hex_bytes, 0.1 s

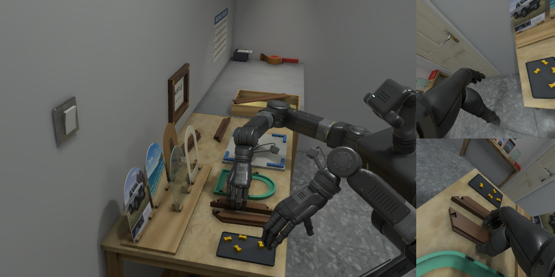R 143 773 1114, 0 100 0, -20 0 -98, 49, tips 15 15 124, 21 79 125, 4 79 125, -12 80 122, -28 81 109. L 211 611 745, 0 100 0, 96 0 27, 96, tips 15 12 123, 21 -106 124, 4 -106 125, -13 -107 122, -28 -104 102. Base. Camera 804, 1 43 90, 100 -3 0

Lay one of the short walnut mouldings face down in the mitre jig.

7FC7F981B80080080092180180E8008007E08008007E08008007E08008007DD800800800800800800800000800800800800800800800800800800800800800800800800800800
